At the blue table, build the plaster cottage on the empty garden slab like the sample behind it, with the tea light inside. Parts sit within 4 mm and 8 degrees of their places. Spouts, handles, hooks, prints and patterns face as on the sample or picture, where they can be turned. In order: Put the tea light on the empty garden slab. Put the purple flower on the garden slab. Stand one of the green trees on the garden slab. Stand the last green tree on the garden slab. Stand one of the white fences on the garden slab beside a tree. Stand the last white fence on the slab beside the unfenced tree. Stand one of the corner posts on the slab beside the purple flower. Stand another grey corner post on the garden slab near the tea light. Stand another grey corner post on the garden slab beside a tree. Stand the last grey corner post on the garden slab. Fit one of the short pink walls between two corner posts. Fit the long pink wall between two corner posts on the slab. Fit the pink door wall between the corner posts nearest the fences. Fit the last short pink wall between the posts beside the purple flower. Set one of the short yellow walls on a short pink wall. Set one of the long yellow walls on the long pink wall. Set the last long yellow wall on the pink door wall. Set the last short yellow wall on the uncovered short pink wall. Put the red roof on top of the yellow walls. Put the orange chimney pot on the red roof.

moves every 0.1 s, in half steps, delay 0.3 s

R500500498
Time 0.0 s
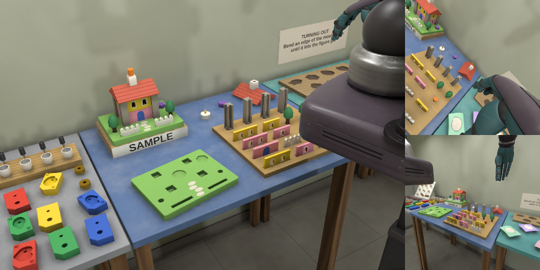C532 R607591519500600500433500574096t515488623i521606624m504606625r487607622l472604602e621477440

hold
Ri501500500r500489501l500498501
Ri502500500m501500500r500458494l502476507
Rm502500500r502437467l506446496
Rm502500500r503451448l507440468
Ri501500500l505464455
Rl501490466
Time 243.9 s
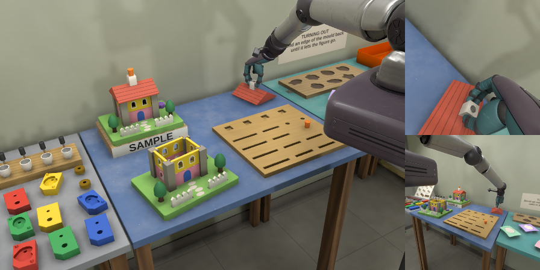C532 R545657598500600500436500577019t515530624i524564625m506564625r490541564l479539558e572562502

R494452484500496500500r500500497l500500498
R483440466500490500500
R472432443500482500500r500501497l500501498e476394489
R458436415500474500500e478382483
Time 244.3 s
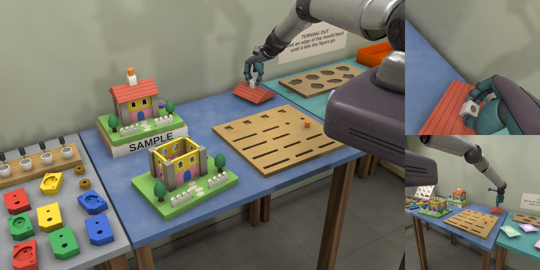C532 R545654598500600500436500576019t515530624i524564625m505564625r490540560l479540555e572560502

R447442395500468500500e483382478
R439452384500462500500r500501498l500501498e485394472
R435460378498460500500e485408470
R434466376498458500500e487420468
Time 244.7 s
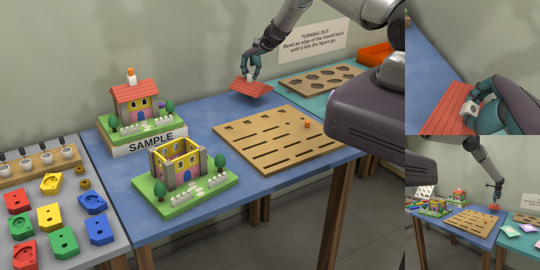C532 R542645591500600500430500571019t515530624i524564625m505564625r490541558l478540553e568544500

R436470376498460500500e487428468
R436470374500460500500e485434466
R436470376500460500500e485438464
R436470376500458500500e483446464
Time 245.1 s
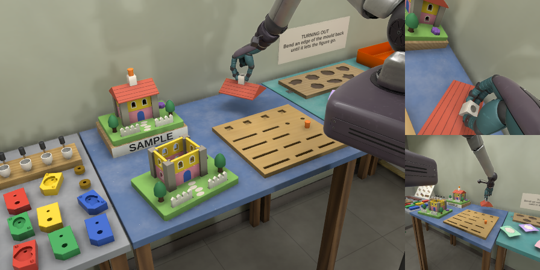C532 R531639572500600500416500554019t515530624i524564625m505564625r490542556l478541551e566526496

R436472376498458500500e481452465
R436472376498460500500e479454463
R436470376498460500500e477458461
R436470376500460500500e477460459
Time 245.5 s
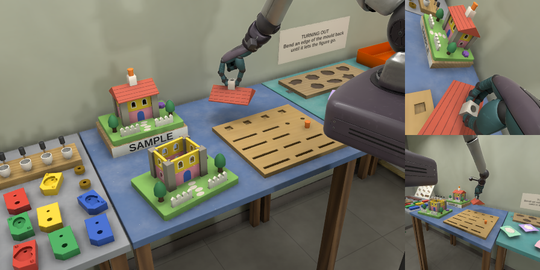C532 R519633549500600501405500531019t515530624i524564625m505564625r490542556l478541551e564515490

R437470378500460500500e475464459
R437470378500460500500e473466457
R439470378498460500500e471470457
R438472376498460500500e471472455
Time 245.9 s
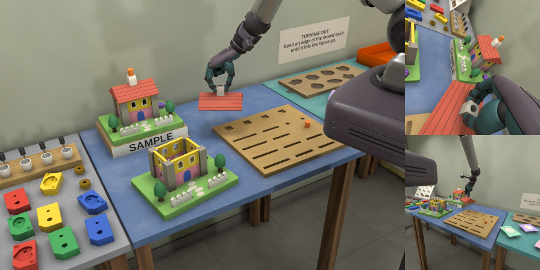C532 R508629528500600501400500508019t515530624i524564625m505564625r490542556l478541551e561508483

R436472376498460500500e469476455
R437472378500460500500
R437470378500460500500
R439472378500460500500
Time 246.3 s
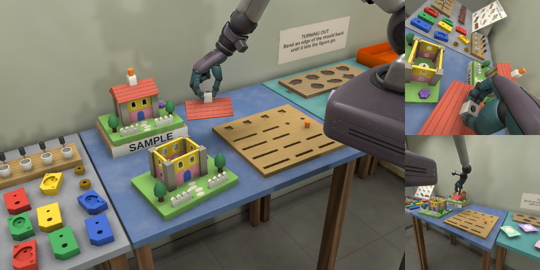C532 R498625508500600500401500485019t515530624i524564625m505564625r490542556l478541551e556502476

R441476382500460500500
R443486386500462500500
R445496392498464500500e465506469
R453512407498470500500
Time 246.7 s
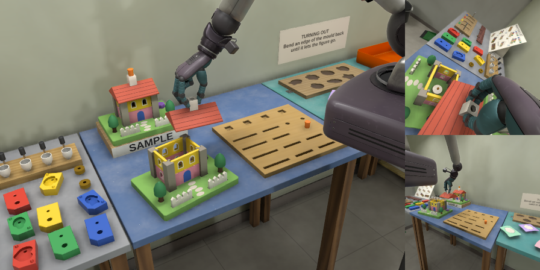C532 R487620488500600500407500463019t515530624i524564625m505564625r490542556l478541551e551498468

R466530429498476502500i497484494r499501500
R481540457500486502500
R491536476500492502500
R498524492
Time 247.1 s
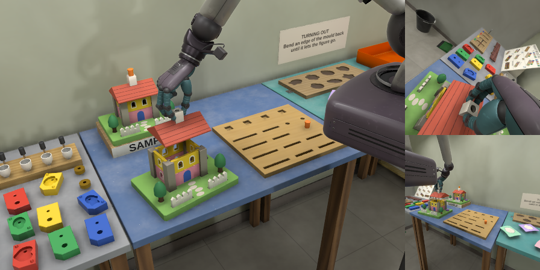C532 R477621471501600500416501445019t515530624i524564625m505564625r490542556l478541551e545498461

hold
hold
Rt503530488
hold
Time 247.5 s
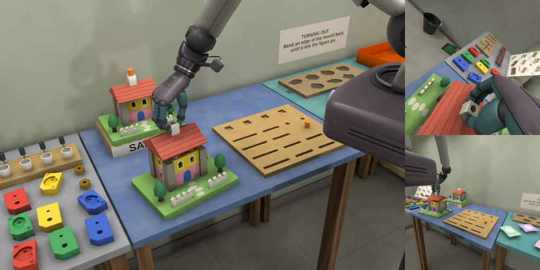C532 R475626467500600500419500441019t515530624i523564625m505564625r490543556l478541551e541503462

hold
hold
R504498500
R506498502
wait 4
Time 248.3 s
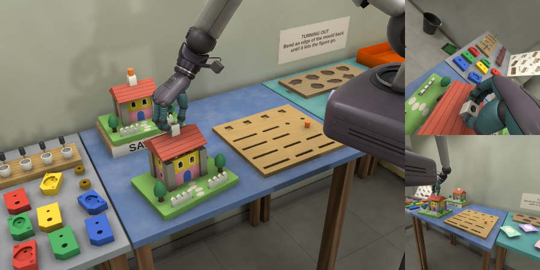C532 R475627467500600500419500441019t515530624i523564625m505564625r490543556l478541551e541503463

R506500498500498498500t502530488
R508502498498494498500
R508504498
R506506498
R504506500
R502504500
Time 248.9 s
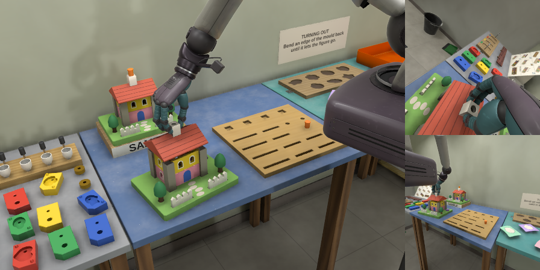C532 R476627467501600500420500440019t515530624i523564625m505564625r490543556l478541551e541504463

R502504500
R502504500
R502506500
R502506500
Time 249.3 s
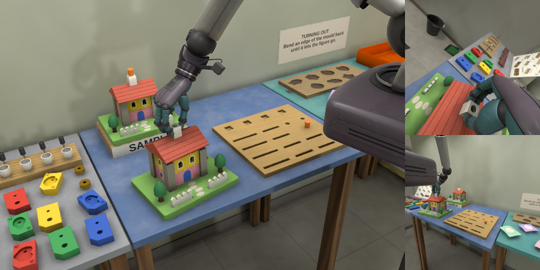C532 R476629467501600499421500439019t515530624i523564625m505564625r490543556l478541551e540505463

R504508500
R504506500
R504504500
hold
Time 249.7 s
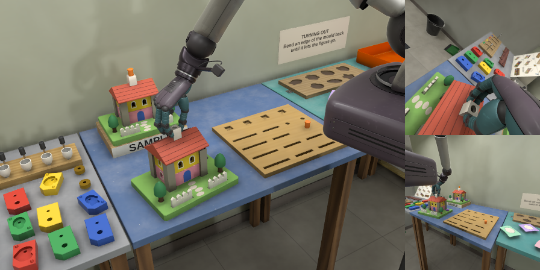C532 R476630467501600499421500439019t515530624i523564625m505564625r490543556l478541551e540506464

hold
R502500500t501516495i500492498m501492497
Rt501500500i500500501m500499500
Rt500498500i500502500m500502500
Rt500496500i499504500m499504500
Rt500492500i500509500m500509500r500499502l500499501
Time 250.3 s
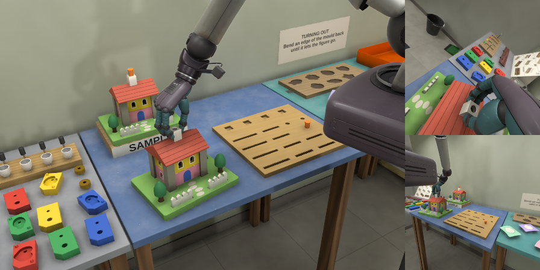C532 R476631467501600499421500439019t515530624i523564625m506564625r490543556l478541551e540506464

Rt500492500r501497503l501497503
Rt500495500i501504500m501504500r500498506l501498505
Rt500499500r500499504l501499503
R504494500l500500502
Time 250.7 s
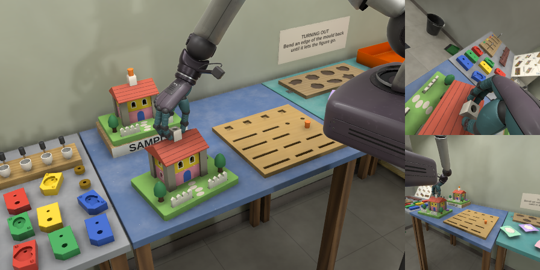C532 R476631467501600499421500439033t515523624i523571626m505571625r490542557l478541552e539507464

R504486500r500500502l500500502
R504470500
R508452502500502500500r500500502l501500502
R522444511500510500500r500500502l501500502
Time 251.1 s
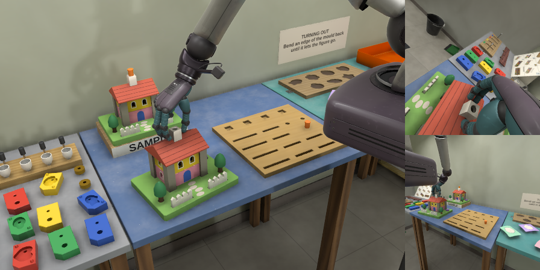C532 R476631467501600499421500439038t515520624i523573626m506573625r490540562l478539556e539506464

R547448525500522500500r500500502
R573468540500532500500r500500502l500500501e558456514
R591496551500540500500
R600516555500544500500
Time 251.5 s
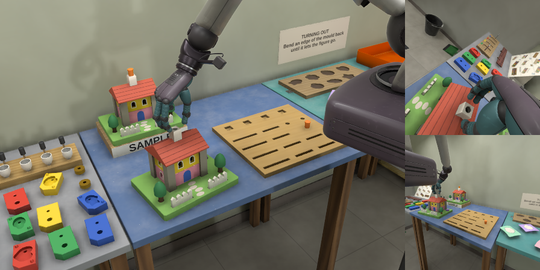C532 R477625467501600499420500440038t515520624i523573626m506573625r490540564l479539558e542502462

R604528557500548500500
R604532557500548500500
R606532557500548500500
R604534557500548500500e576508558
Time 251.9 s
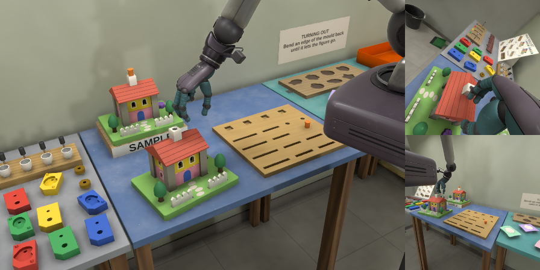C532 R492623476500600499408500461038t515520624i523573626m506573625r490540566l478539559e552496466

R604534557500548500500
R604534557500548500500
R604532557502548500500
R604532557502548498500
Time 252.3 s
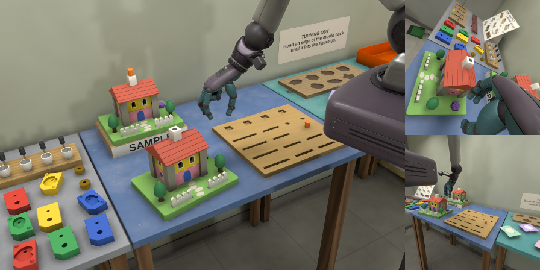C532 R507628484500600499401500484038t515520624i523573626m506573625r490540566l478539559e563495474

R604532557502548498500
R604532557500548498500
R604532557500548500500
R604534557502548500500
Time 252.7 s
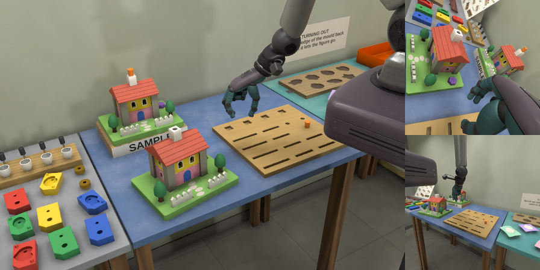C532 R526634495500600499401500516038t515520624i523573626m506573625r490540566l478539559e572498481

R604534559502548500500
R602534557502548500500
R602532557502548500500
R602532557502548498500
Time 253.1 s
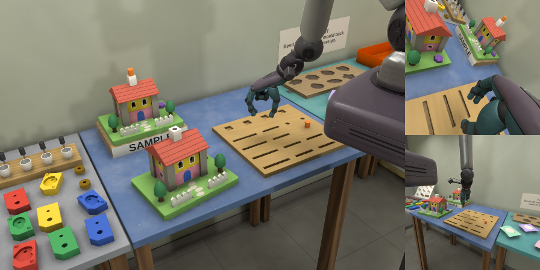C532 R540639504500600499408500539038t515520624i523573626m506573625r490540566l478539559e576501485

R602532557500548498500
R604532557500548498500
R602534557500548500500
R598538553502544500500
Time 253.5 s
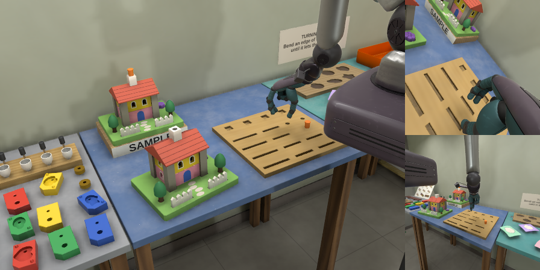C532 R559645515500600500424500565038t515520624i523573626m506573625r490540566l478539559e580506490

R585546548502540500500
R565554536502530498500
R541560521500520500500
R520556507
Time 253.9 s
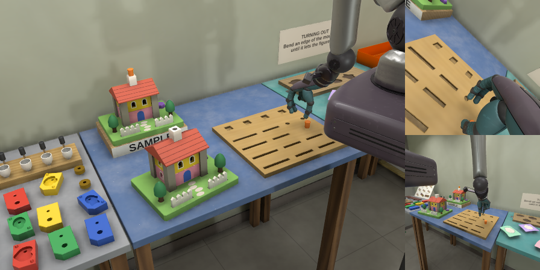C532 R574651523500600499442500581038t515520624i523573626m506573625r490540566l478539559e587512495

R508544502
R502528498e484530510
R500514498e484516504
Re486504500
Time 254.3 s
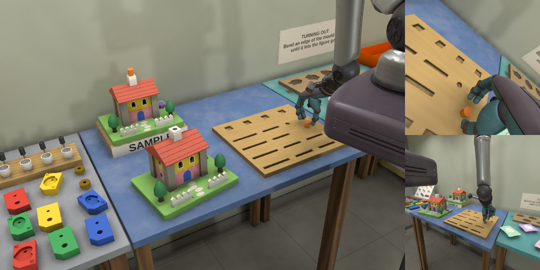C532 R582660528500600499454500589038t515520624i523573626m506573625r490540566l478539559e589521500

hold
hold
hold
hold
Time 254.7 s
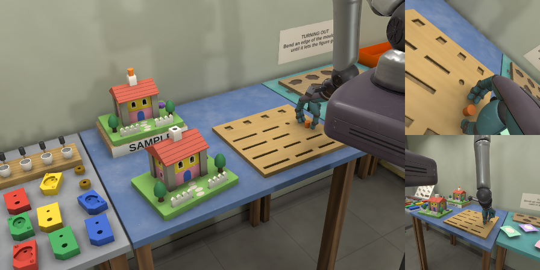C532 R583664528500600500454500589038t515520624i523573626m506573625r490540566l478539559e587525501

hold
hold
R498500496
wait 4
Rt500505500i500495500m500495500
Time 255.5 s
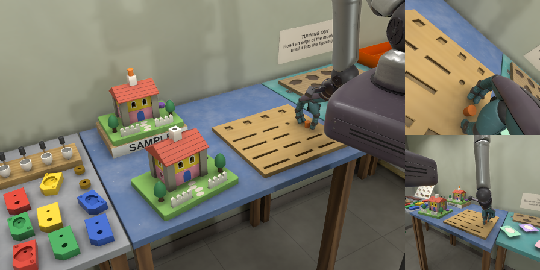C532 R582664528500600500454500589038t515520624i523573626m506573625r490540566l478539559e587525501

hold
Rt500505500i500494500m500495500
Rt500504500i500494500m500495500
Rt500504500i500494500m500495500
Rt500504500i500494500m500495500
Rt500504500i500494500m500495500
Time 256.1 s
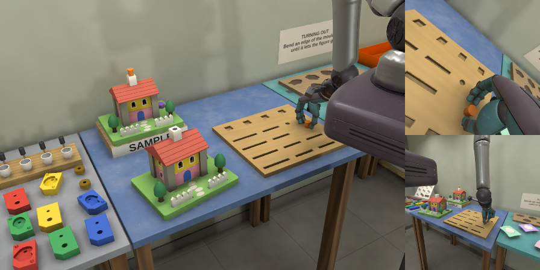C532 R582664528500600500454500589028t515525624i523568626m506568625r490540566l478539559e587525501

Rt500504500i500494500m500495500
Rt500504500i500494500m500495500
Rt500504500i500494500m500495500
Rt500501500i500496500m500499500
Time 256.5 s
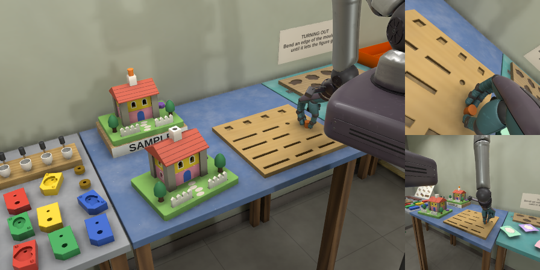C532 R582664528500600500454500589016t515530624i524560626m506562625r490540566l478539559e587525501

Rt500506498i499498498m500498498r500500499
Rt501508497i499498498r500500497l501501498
Rt501509498i499497499m500496499
R500494498i500496499r500500497l501500497
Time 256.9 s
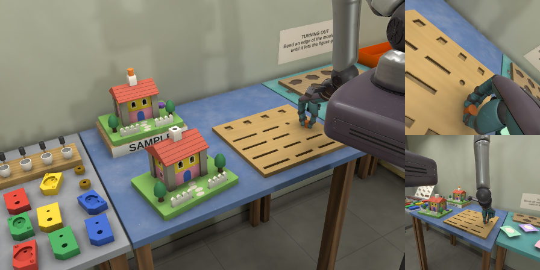C532 R582664528500600500454500589011t515531625i524555626m506558626r490540566l478539559e587525501

R500486498i499495499r500500497l500500498
R496474496l500500498
R490460492
R474448483m500496498r500501498l500501498
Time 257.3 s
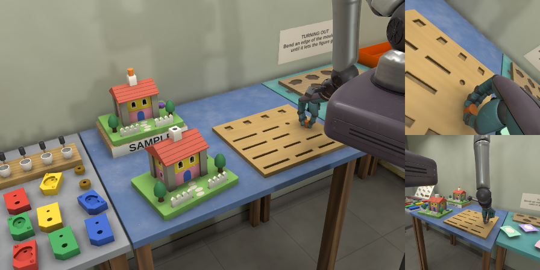C532 R582664528500600500454500589010t515532624i524556626m506559626r490540563l479540557e587525501

R451440469
R427440456
R406440445
R396444439
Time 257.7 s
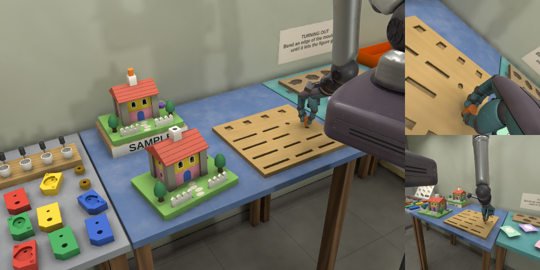C532 R581660527500600500454500589009t515532625i524555626m506558626r490540561l479540555e586520499

R390448435
R388452433
R388452433
R388454433
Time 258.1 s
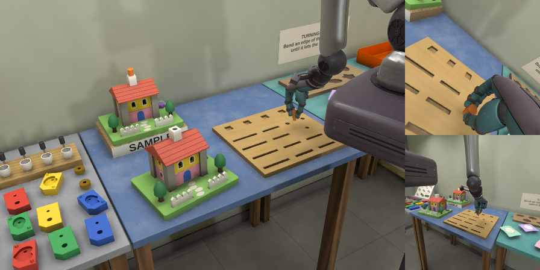C532 R569650520500600500454500589009t515532625i524555626m506558626r490541559l478540554e575510491

R388454433
R386454433
R386454433
R386454433
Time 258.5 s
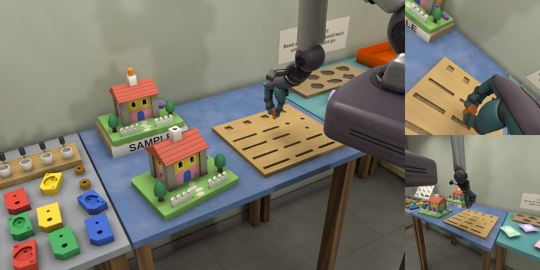C532 R548641509500600500454500589009t515532625i524555626m506558626r490541559l478540554e560502478

R388454433500500500500
R388454433
R388454435
R388452435
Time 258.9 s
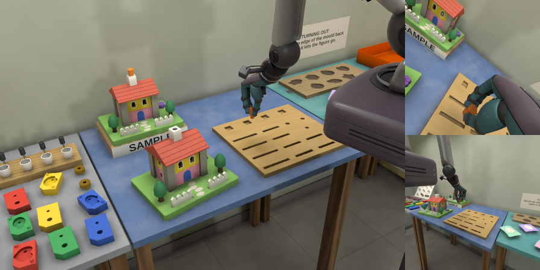C532 R531634499500600500454500589009t515532625i524555626m506558626r490541559l478540554e548495461

R388454435500500500500
R388454433
R388458435
R390460435
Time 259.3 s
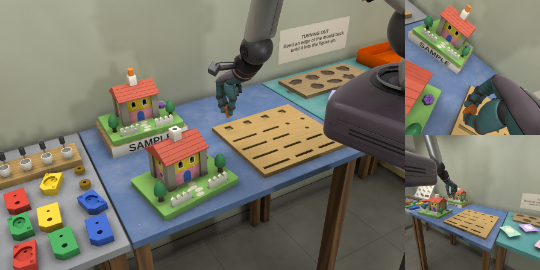C532 R510626487500600500454500589009t515532625i524555626m506558626r490541559l478540554e539491439

R392464437
R402476441
R419492450
R445508466
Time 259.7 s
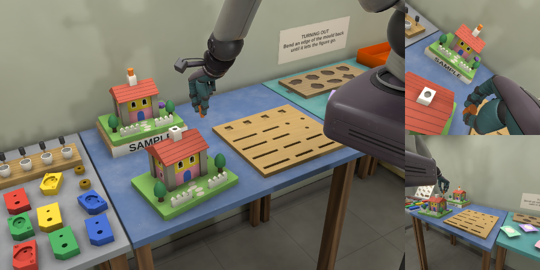C532 R492620477501600499454501589009t515532625i524555626m506558626r490541559l478540554e532497408

R472518483
R490518492
R500512498
hold
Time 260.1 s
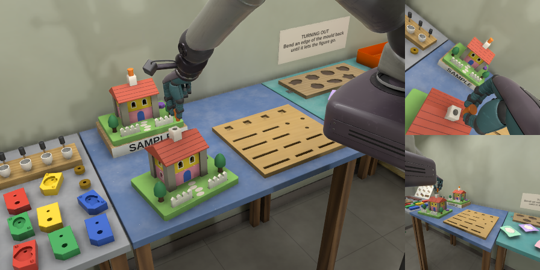C532 R477617468500600500454500589009t515532625i524555626m506558626r490541559l478540554e528511386

hold
Ri500498499r500501500
hold
hold
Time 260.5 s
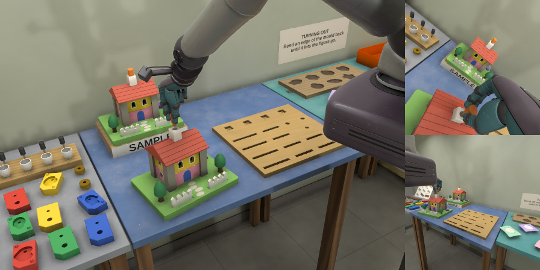C532 R475620467500600500454500589009t515532625i523554626m506559626r490541559l478540554e527514385

hold
hold
R504498502
hold
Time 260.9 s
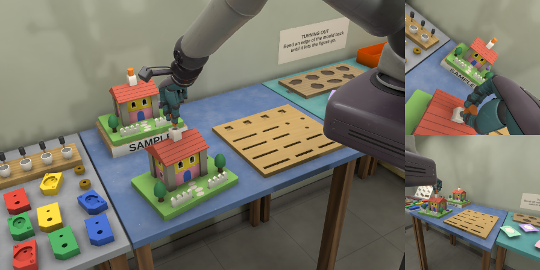C532 R475620467500600500454500589009t516532625i524554625m506559626r490542559l478540554e527514385

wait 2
R504502498
R502504496
R502508496
R502508498
R504508500
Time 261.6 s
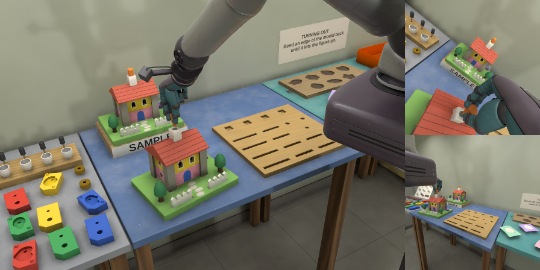C532 R475620468500600500454500589009t516532625i524554625m506559626r490542559l478540554e527514385

R504508500
R504510500
R504510500
R502510500
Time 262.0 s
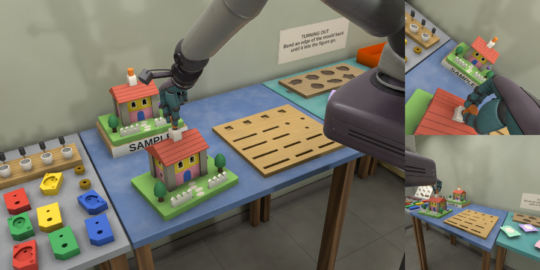C532 R475622467500600500454500589009t516532625i524554625m506559626r490542559l478540554e527515385

R502510500
R502510500
R504510500
hold
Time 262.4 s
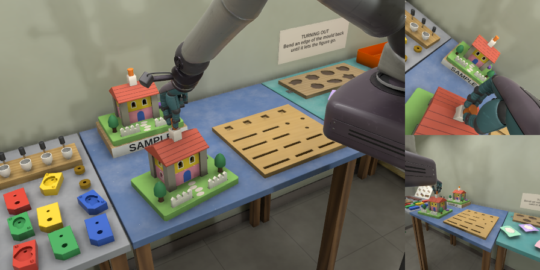C532 R475623467500600500454500589009t516532625i524554625m506559626r490542559l478540554e526515386

hold
Ri500499500m500495498
hold
hold
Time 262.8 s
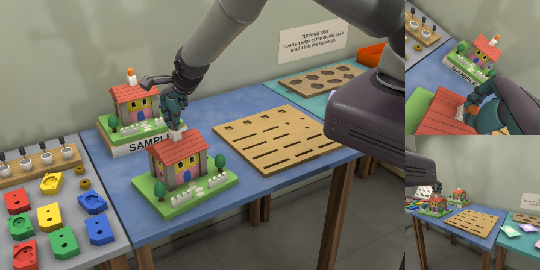C532 R475625467500600500454500589009t516532625i524554625m506559626r490542559l478540554e525516386

R502500500t500504499i500499500m500497499
Rt499500500i500500499m499500500
Rt500498500i500502500m500502500
Rt500496500i500505500m500504500
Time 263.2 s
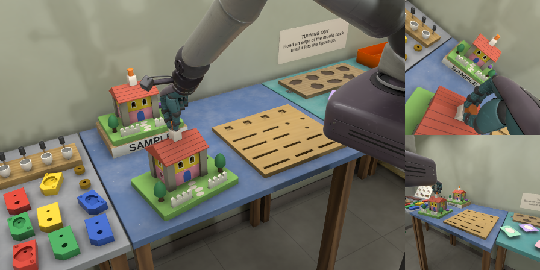C532 R476625467500600500454500589009t516532625i524554626m507559626r490542559l478540554e525516386

Rt500490500i500515500m500510500r500500502l500500501
Rt500488500i500517500m500514500r500498503l500500502
Rt499493500m500510500r500498503
Ri499506500r500499503l500500502
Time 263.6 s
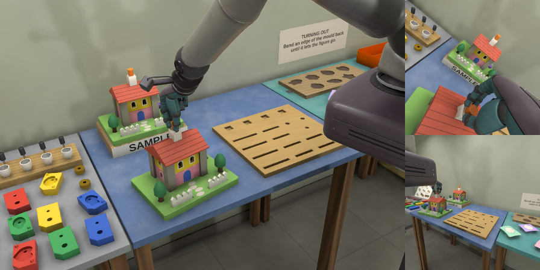C532 R475626467500600500454500589016t516529625i524558626m506562626r490542559l478540554e525516387

hold
Rr500500502l500500502
Rr500500502
Rl500500502
R504494500r500500501l501499502
